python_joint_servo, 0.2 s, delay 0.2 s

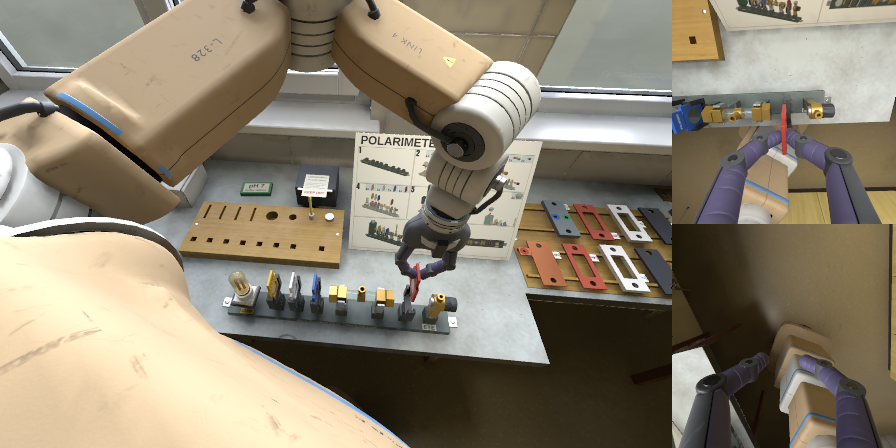R joints 117 55 -120 136 -74 5 -32, 277 -331 212, -1 0 -100, -95 -32 1, 35, tips 0 -26 146, 0 25 147. L joints 107 8 -112 100 -68 13 -53, 364 111 202, -1 1 -100, 59 -81 -1, 0, tips 0 8 145, 0 -8 146. Torso joints 587. Base. Head 41 50. Camera 75 48 651, 48 42 -77, 66 -75 0
right.servo_j([2.038, 0.965, -2.091, 2.368, -1.299, 0.090, -0.550])
right.gripper.move(0.035)
right.move_thumb(0.000, -0.026, 0.146)
right.move_index(0.000, 0.025, 0.147)
left.servo_j([1.869, 0.142, -1.958, 1.739, -1.190, 0.235, -0.932])
left.gripper.move(0.000)
left.move_thumb(0.000, 0.008, 0.145)
left.move_index(0.000, -0.008, 0.146)
torso.move(0.587)
base.move(0.000, 0.000, 0.000)
head.move(0.720, 0.879)

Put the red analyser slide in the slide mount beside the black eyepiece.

right.move_index(0.000, 0.026, 0.147)
left.servo_j([1.818, 0.119, -1.981, 1.706, -1.162, 0.186, -0.940])
left.move_thumb(0.000, -0.004, 0.140)
left.move_index(0.000, 0.010, 0.137)
